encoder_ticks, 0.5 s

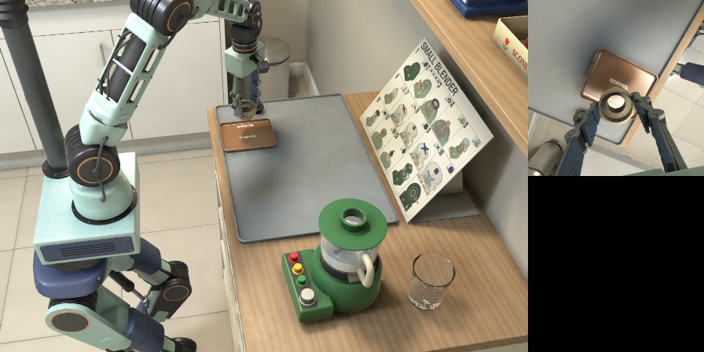R joints -10 28 38 102 -20 57 104, 403 305 112, 0 0 -100, -75 -66 0, 56. Torso joints 336. Base. Camera 246 -964 1080, 12 71 -70, 99 -16 0
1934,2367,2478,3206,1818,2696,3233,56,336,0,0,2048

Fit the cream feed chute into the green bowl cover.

2131,2244,2471,3236,1915,2759,2987,47,336,0,0,2048
